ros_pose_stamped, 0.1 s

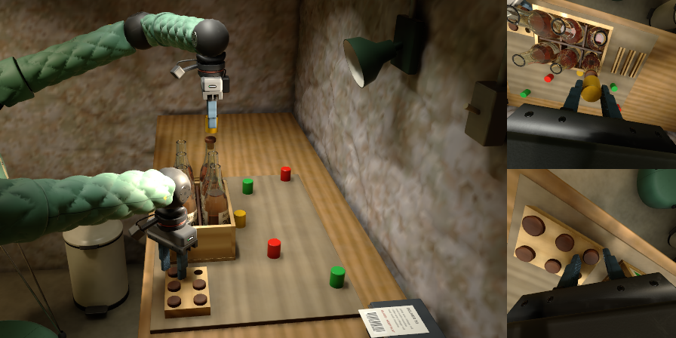R 618 -419 48, 0 0 -100, -66 75 0, 41. L 743 -160 307, 0 0 -100, 7 100 0, 33. Camera 582 -1369 756, 20 88 -43, 98 -21 3
right_pose: {position: {x: 0.6182, y: -0.4186, z: 0.0483}, orientation: {x: 0.350, y: -0.937, z: 0.000, w: 0.002}}
right_gripper: {position: 0.0415}
left_pose: {position: {x: 0.7431, y: -0.1604, z: 0.3067}, orientation: {x: 0.036, y: 0.999, z: 0.002, w: 0.002}}
left_gripper: {position: 0.0328}

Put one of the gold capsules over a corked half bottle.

right_pose: {position: {x: 0.6185, y: -0.4187, z: 0.0481}, orientation: {x: 0.350, y: -0.937, z: 0.000, w: 0.002}}
left_pose: {position: {x: 0.7396, y: -0.1619, z: 0.3001}, orientation: {x: 0.035, y: 0.999, z: 0.000, w: 0.000}}
left_gripper: {position: 0.0311}
